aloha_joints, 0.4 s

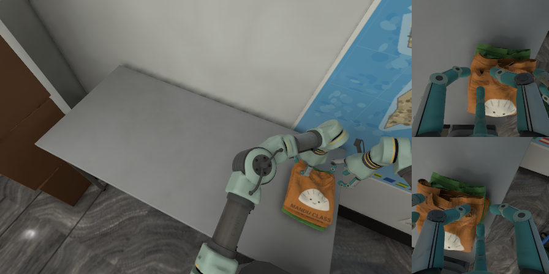R joints 104 12 -110 51 -95 96 -71, 653 -101 125, 4 9 -99, -22 -97 -10, 42, tips 0 -29 147, 25 15 146, -25 15 146. L joints 106 7 -111 56 -95 93 -33, 633 39 125, 7 -6 -100, 63 -78 9, 42, tips 0 29 147, 25 -14 146, -25 -14 147. Torso joints 209. Base. Camera 133 259 888, 49 21 -85, 43 -90 3
[1.845, 0.119, -1.938, 0.985, -1.655, 1.625, -0.584, 0.29, 0.000, 0.029, 0.147, 0.025, -0.014, 0.146, -0.025, -0.014, 0.147, 1.817, 0.205, -1.923, 0.888, -1.656, 1.683, -1.231, 0.30, 0.000, -0.029, 0.147, 0.025, 0.015, 0.146, -0.025, 0.015, 0.146, 0.209, 0.000, 0.000, 0.000]

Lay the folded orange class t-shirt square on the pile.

[1.840, 0.125, -1.938, 0.987, -1.715, 1.514, -0.573, 0.29, 0.000, 0.029, 0.147, 0.026, -0.015, 0.146, -0.025, -0.014, 0.147, 1.812, 0.239, -1.893, 0.954, -1.708, 1.537, -1.076, 0.30, 0.000, -0.029, 0.147, 0.025, 0.015, 0.147, -0.025, 0.015, 0.147, 0.209, 0.000, 0.000, 0.000]
